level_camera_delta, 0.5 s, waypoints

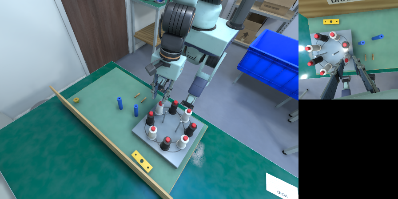R 66 428 336, -5 99 -9, -87 -1 49, 32. Base. Camera 589, 5 80 60, 100 -6 0

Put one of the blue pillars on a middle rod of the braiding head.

R412510497500518500500 B500500500
